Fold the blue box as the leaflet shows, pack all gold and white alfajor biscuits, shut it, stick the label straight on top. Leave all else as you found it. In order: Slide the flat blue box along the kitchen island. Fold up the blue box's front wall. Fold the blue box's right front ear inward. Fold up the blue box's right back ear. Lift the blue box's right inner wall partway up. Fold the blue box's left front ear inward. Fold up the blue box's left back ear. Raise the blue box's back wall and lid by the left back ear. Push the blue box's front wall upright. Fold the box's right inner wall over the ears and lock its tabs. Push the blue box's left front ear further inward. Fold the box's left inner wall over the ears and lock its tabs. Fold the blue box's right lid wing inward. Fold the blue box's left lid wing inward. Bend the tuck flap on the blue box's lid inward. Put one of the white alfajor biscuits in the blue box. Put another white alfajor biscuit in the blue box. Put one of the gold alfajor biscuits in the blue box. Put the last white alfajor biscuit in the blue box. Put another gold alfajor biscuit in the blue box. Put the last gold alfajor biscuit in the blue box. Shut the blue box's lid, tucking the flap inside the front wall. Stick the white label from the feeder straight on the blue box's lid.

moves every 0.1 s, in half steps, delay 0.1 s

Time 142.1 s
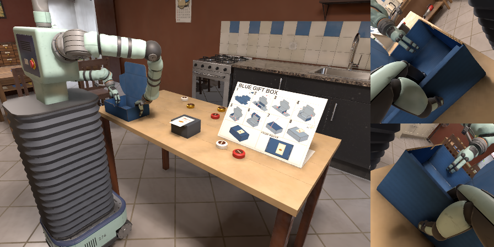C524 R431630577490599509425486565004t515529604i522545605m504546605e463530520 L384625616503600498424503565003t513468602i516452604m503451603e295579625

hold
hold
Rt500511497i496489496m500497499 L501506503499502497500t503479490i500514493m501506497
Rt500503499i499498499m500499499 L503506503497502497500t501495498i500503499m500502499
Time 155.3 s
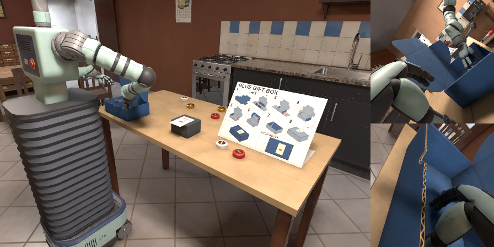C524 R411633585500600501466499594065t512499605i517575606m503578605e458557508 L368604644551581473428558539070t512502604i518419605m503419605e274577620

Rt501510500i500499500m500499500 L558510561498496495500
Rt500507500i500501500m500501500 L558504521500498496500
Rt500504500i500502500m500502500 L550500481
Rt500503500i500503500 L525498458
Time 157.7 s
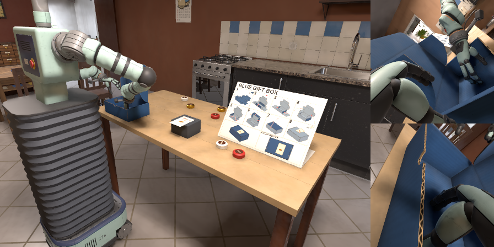C524 R411633585500600501466499594067t512499605i518579606m503578605e458557509 L384605622547586481420551533071t512502604i518420605m503418605e278581618

L474502563493514486500m500501500
L487500540
Lm500501500
hold
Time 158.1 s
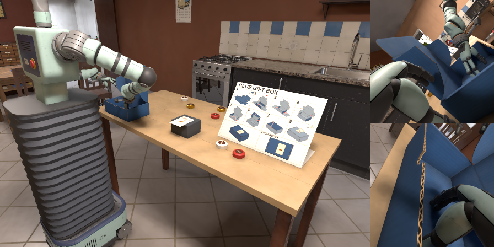C524 R411633585500600501466499594067t513499605i518579606m504578605e458557509 L379606632552581473428558537070t512502604i518420605m503418605e278580619

hold
hold
L495470507493492510500t500494500i499505500m500506500
L489442515488484521500t500489500i499511500m500512500
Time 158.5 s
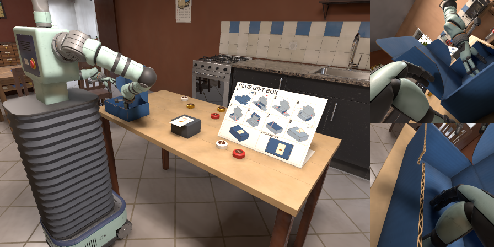C524 R411633585500600501466499594067t513499605i518579606m504578605e458557509 L379605632551582473426557536070t512502604i518420606m503419605e278580619

L486434516487482525500t500488500i500511500m500512500
L489434515485480524500t500489500i500511500m500512500
L497434512482478521500t500489500i500511500m500511500
L502438510479478517500t501496500i500503500m500502500
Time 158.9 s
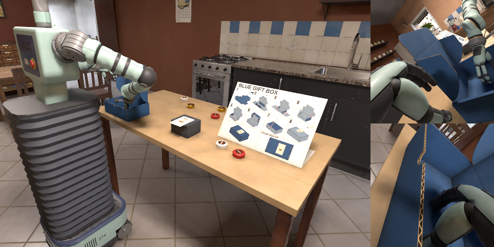C524 R411633585500600501466499594067t513499605i518579606m504578605e458557509 L376591636540587471413546517043t512489605i518433606m503433605e272568627

L508440508478476514500t502482497i500512498m500506499
L513442506479476513500t500499500i500502500m500502500
L516442503478476510500t500493499i500507499m500504500
L519444502476474509500t499505501i500497501m500500501
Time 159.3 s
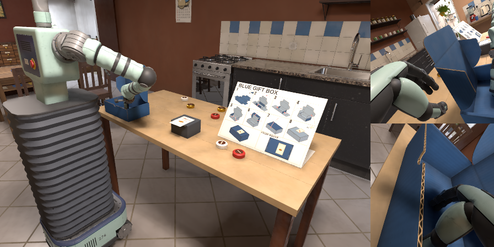C524 R411633585500600501466499594067t513499605i518579606m504578605e458557509 L377578638536586464407536494026t513479604i518441605m503439605e270556634

L519446502476474509500i500498500
L519446502477476507500
L522446501479476508500
L522446501479474508500
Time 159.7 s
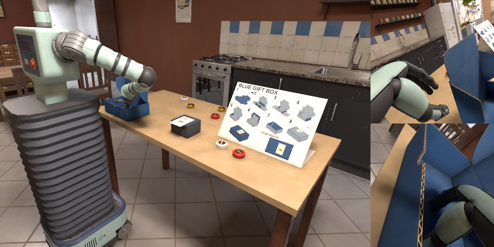C524 R411633585500600501466499594067t513499605i518579606m504578605e458557509 L382567639538581456408527470030t513482605i518440605m503439606e272546639

L523448497477474507500
L527452492478474506500
L537460486478474506500
L547468477478472506500
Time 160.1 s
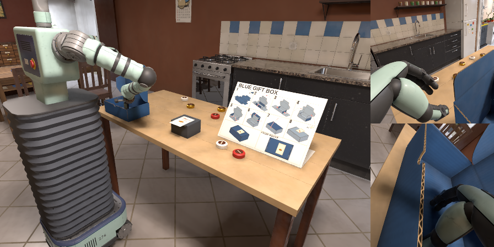C524 R411633585500600501466499594067t513499605i518579606m504578605e458557508 L388556638543575451416515449030t513482605i518440605m503439606e275537643

L563480462479472502500
L576492451480474500500e579536513
L581498446481474498500
L575500448484474497500
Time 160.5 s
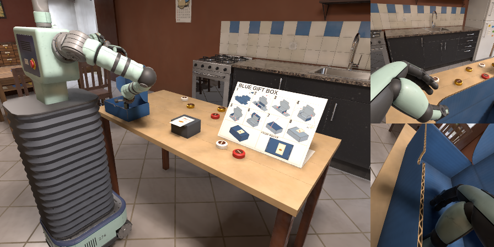C524 R411633585500600501466499594067t513499605i518579606m504578605e458557508 L403553630552568449428504431030t513482605i518440605m503439606e289539647

L546500466490484498500
hold
hold
hold
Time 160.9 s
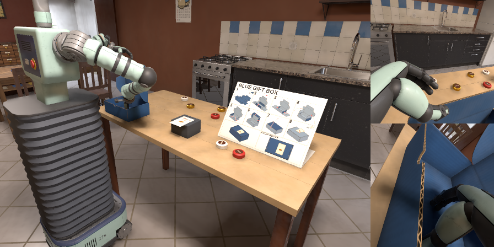C524 R411633585500600501466499594067t513499605i518579606m504578605e458557509 L411553624558564450434500424030t512482605i518440605m503439606e301545647

hold
hold
L501500498
L501500498
hold
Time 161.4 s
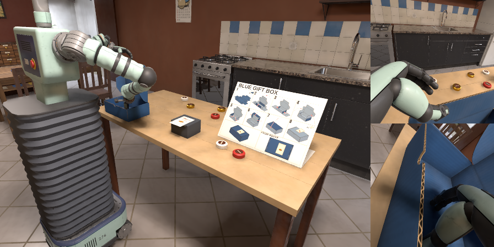C524 R411633585500600501466499594067t513499605i518579606m504578605e458557508 L411553624558564450434500424030t512482605i518440605m503439606e301545647

hold
L501512498t500494500i500504500m500506500
L501526498
L501528498i500504500m500506500
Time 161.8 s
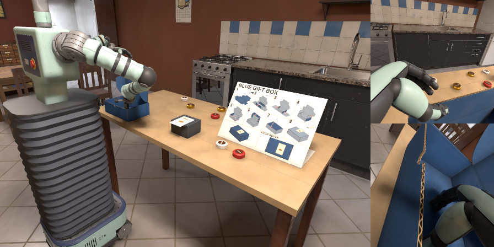C524 R411633585500600501466499594067t513499605i518579606m504578605e458557508 L411555624558564450434500424026t513480605i518441605m503442606e301546647

L501528498t500495500i500504500m500506500
L501528498t500496500i500504500m500506500
L501526498t500496500i500504500m500506500
L501516498t500495500i500505500m500506499
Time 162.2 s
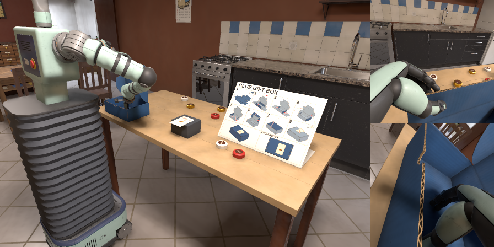C524 R411633585500600501466499594067t513499605i518579606m504578605e458557508 L411562624558564450434500425014t513474605i518446605m503449606e300551645

Lt500495500i500505500m500506499
Lt500495500i500505500m500506500
Lt500495500i500505500m500505500
Lt500498500i500505500
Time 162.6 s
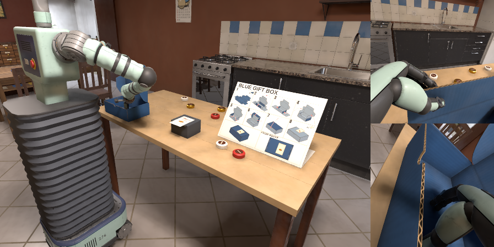C524 R411633585500600501466499594067t513499605i518579606m504578605e458557508 L411564624558564450434500424003t513469605i518452605m503456606e299552644

Lt500500499i500505500m500500499
Lt501491497i500504498m501504498
L502498496503500499500t503476490i499512494m501509496
L497498492512500492500t505465480i498520488m501513493
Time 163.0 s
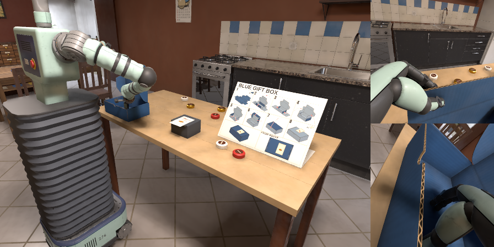C524 R411633585500600501466499594067t513499605i518579606m504578605e458557508 L411564624558564450434501424000t513468604i518456605m503457605e299552644

L490498487521500481500t505463477i498522487m501514492
L488500484526500476500i498522486m501515491
L486500483526500476500
L488502484526500476500t504465478
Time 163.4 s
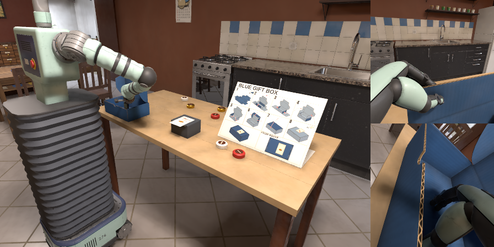C524 R411633585500600501466499594067t513499605i518579606m504578605e458557508 L409564622567563460436521426000t514465604i518456605m504458605e296559641

L489506484526500476500i498523486
L489508484526500476500
L489508484526500476500
L490512487526500476500t502468479i498526484
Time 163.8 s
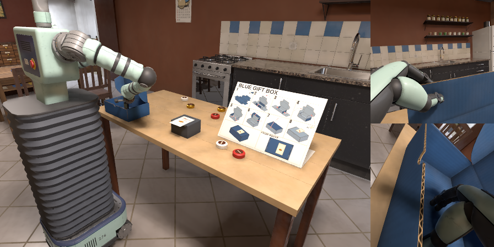C524 R411633585500600501466499594067t512499605i518579606m503578605e458557509 L407564619577557472442547433000t515464603i518454605m504458605e291570633

L492514488526500476500
L492516488526498476500
L494520489526498476500t500470481
L496522489528500477500
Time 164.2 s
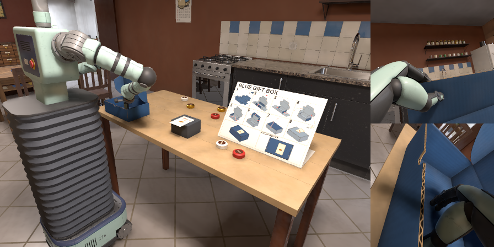C524 R411633585500600501466499594067t512500605i518579606m503578605e458557509 L404566617587546483453569445000t517462603i518453605m504458605e286580622

L497526492527500479500t502469480i498526486m501513492
L497530492525498478500
Rt501501500 L499536493525498478500
Ri500499500 L501542494525498478500
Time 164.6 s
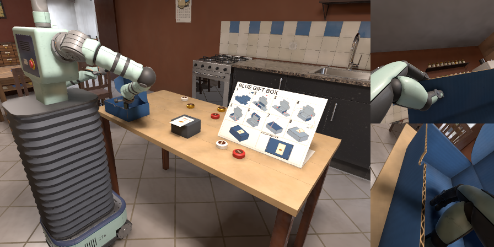C524 R411633585500600501466499594067t512500605i518579606m503579605e458557509 L402568615594533491466586461000t519459602i518451606m503456606e284590606

L502548496525498478500
L503550497525500478500e539528401
Ri500501500 L506550501524500480500e543518427
Rt501500500 L509548504524500480500t502471480m502522489
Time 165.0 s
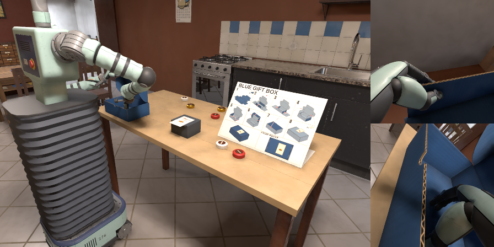C524 R411633585500600501466499594066t512500605i518578606m503579605e458557509 L402576614599516496483597480000t516460602i518451606m503450608e289599583

L510542507521500481500
L508528506513500490500t505468477i498524486m502524487
Rt501500500
hold
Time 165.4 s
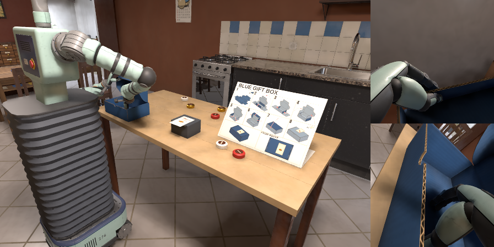C524 R411633585500600501466499594067t512500605i518580606m504579605e458557509 L402581614600503498496600494000t513462603i518453606m503447609e298600578

hold
L501494498487500514500t503482491i499512495m501514495e473496517
L500480496477500523500t500501500i500500501m500501500
L499474497473502525500i500499500m500499500
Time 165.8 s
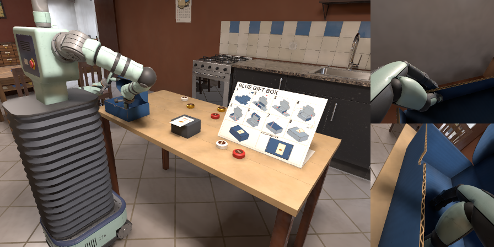C524 R411633585500600501466499594067t512499604i518580606m504579605e458557509 L402580614600509498491599489000t514462603i518452606m503448608e295600579

L501468498473502525500t500501500i500499500m500497500
L504466500474500524500t500502500i500499499m500497500
L505466502476500520500t500503500i500498499m500497500
L500462500479500519500t499510500i500493499m500495498
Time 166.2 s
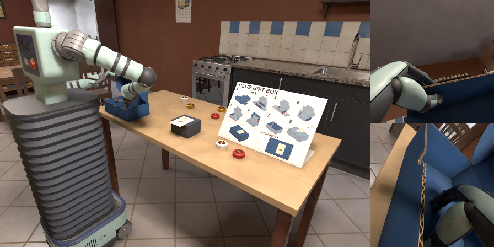C524 R411633585500600501466499594068t512499604i518580606m504579605e458557509 L403574614597525494474592470005t514464603i518450606m503445609e287597588

L491460492482500516500t499516501i500486499m500493497
L478456475486500511500t499516501m500493498
L470456465492500508500t500512501i500494500m500495499
L479472473496500505500m500498499
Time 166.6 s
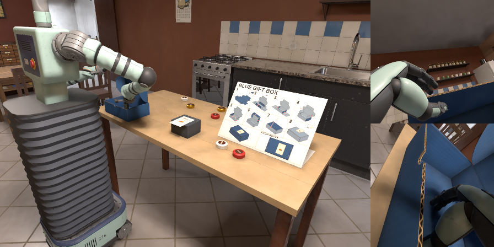C524 R411633585500600501466499594068t512499604i518580606m504578605e458557508 L399565611593535491465584458030t513480604i518437605m503438606e281591603

Lm500500499
L501496498
hold
R502500496 L497496501501502503500t500502500i500498500m500498500
